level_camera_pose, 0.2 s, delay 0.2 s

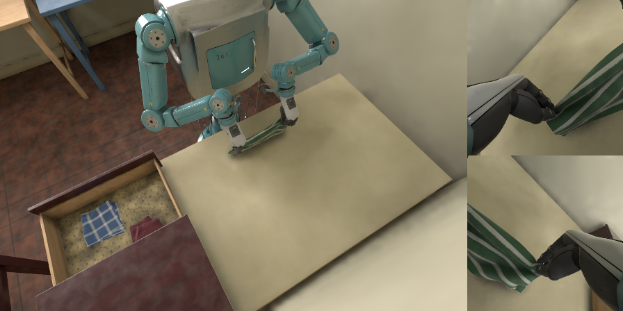R -15 901 513, -5 99 9, 48 10 -87, 0, tips 14 37 125, 21 50 125, 4 51 126. L 186 899 625, -5 99 10, -48 -11 87, 0, tips 15 -37 125, 22 -48 125, 5 -46 125. Base. Camera 1005, -3 89 46, 100 3 0
R496725378495599509548510413000t500500500i500500500m500500500 L547725406495599510452489587000t500500500i500500500m500500500 B500500500

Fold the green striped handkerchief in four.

R505734362492598515547517413000t502518493i499488495m501495497 L556734390492598516452482586000t501482493i498512495m500505497
